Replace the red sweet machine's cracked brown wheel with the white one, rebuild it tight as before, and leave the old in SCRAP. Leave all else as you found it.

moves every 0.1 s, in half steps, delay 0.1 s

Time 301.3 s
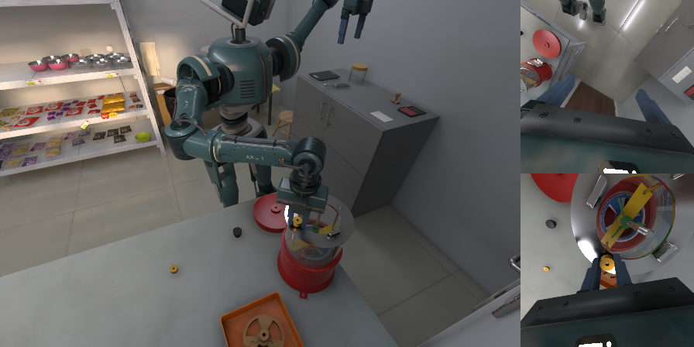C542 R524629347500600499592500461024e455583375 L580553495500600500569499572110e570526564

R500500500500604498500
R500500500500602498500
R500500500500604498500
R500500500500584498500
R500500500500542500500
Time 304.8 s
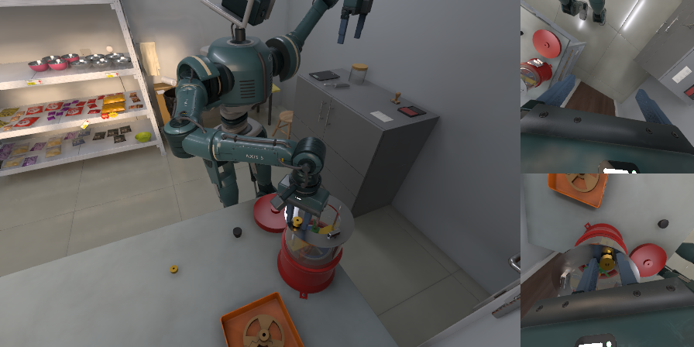C542 R524629347500600500412500547034e455581375 L580553495500600500569499572110e570526564

R500500500500396500500
R498500500500396500500
R500500500500396500500
R500500500500398500500e500496498
R500500500500402500500
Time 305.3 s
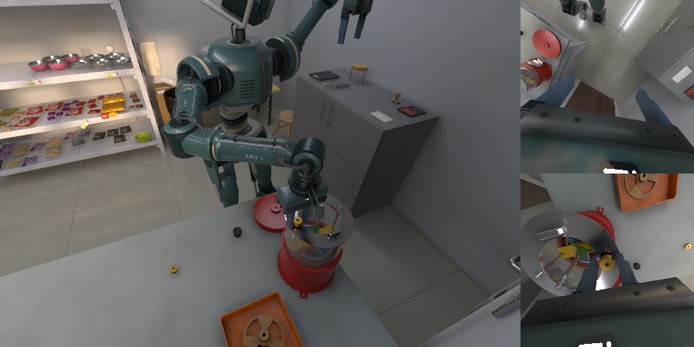C542 R524629347500600500412500453034e455581375 L580553495500600500569499572110e570526564

R500500500498436500500
R500500500500476500500
R500500500500496500500
R500500500500500500466
hold
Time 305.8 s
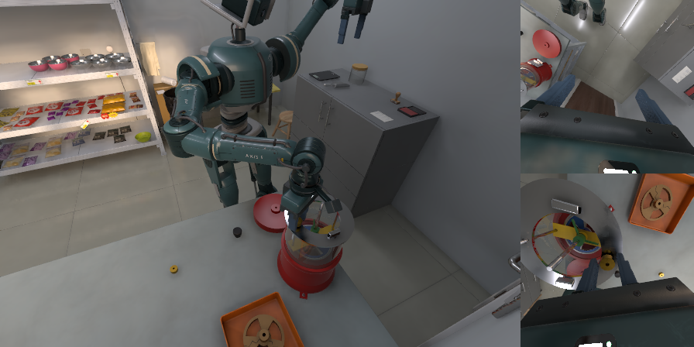C542 R524629348500600500436500423034e455581375 L580553495500600500569499572110e570526564

hold
hold
hold
hold
hold
hold
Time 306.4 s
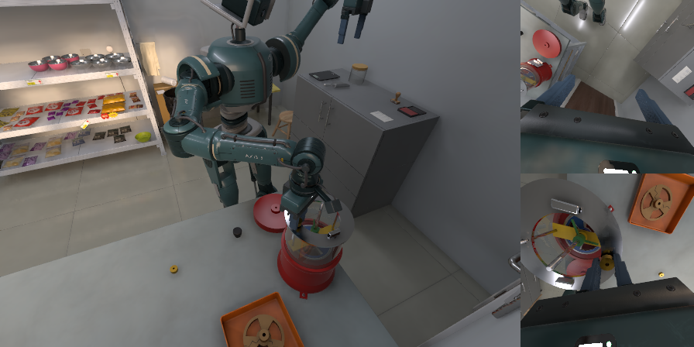C542 R524629347500600500436500423024e455581375 L580553495500600500569499572110e570526564

R500500500500504500500
R500500500500540500500
R500500500500580500500
R500500500500598500500e500496498
R500500500500604500500
R500500500500602498500
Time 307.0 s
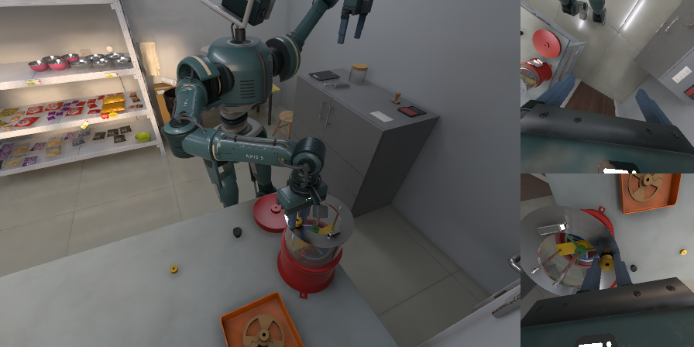C542 R524629347500600499407500463024e455581375 L580553495500600500569499572110e570526564

R500500500500602498500
R500500500502604498500e502498498
R500500500502604498500
R500500500500604498500
R500500500500604498500
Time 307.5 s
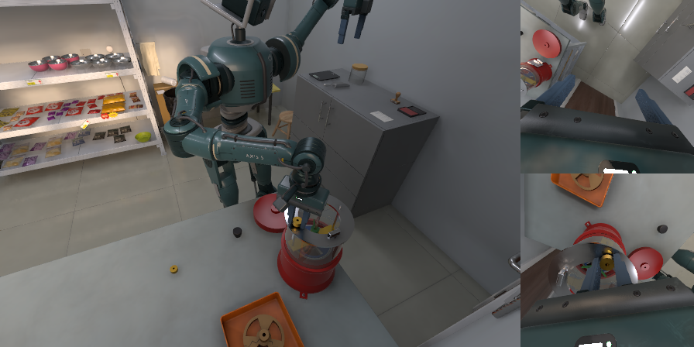C542 R524629347500600500417500556024e455581375 L580553495500600500569499572110e570526565

R500500500500602498500e498496498
R500500500500602498500
R500500500500604498500
R498500500500604498500
R498500500500604498500
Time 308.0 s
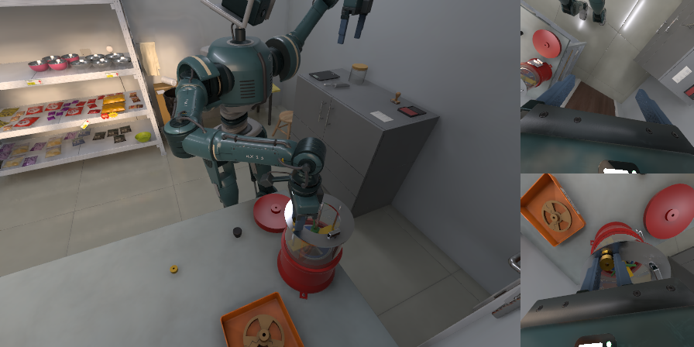C542 R524630347500600499501501600024e455581375 L580553495500600500569499572110e570526564

R498500500502602500500e498500500
R500500500502602500500
R500500500502604500500
R500500500502604500500e498496500
R500500502502602498500
